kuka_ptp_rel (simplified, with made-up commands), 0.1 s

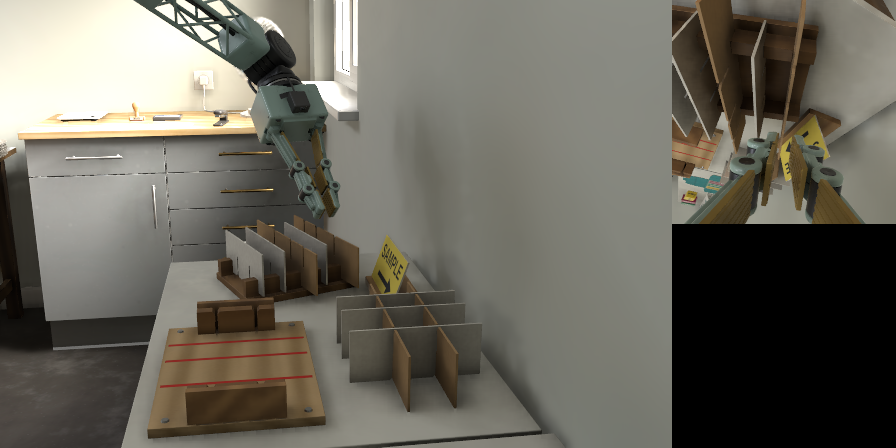R joints -42 69 50 139 -84 -55, 902 476 134, 24 -66 -71, 94 34 0, 16. Torso joints 155. Base. Camera 757 -773 433, 13 96 -26, 99 -13 -1

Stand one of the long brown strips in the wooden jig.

PTP_REL {A1 -0.02, A2 0.11, A3 0.37, A4 -0.03, A5 0.36, A6 0.34}
